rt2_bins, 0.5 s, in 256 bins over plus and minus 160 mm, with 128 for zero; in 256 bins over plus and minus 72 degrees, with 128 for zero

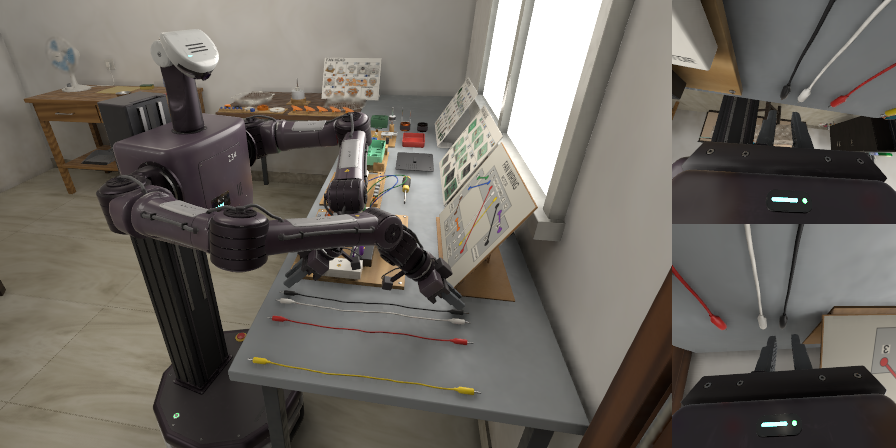R 719 33 44, 66 26 -71, -36 93 1, 21. L 327 -49 53, -66 -26 -71, 37 -93 0, 21. Base. Camera 736 -710 657, -34 79 -50, 92 39 -1

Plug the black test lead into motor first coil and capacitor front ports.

0 129 127 107 127 128 119 207 128 129 101 128 128 128 207 128 128 128
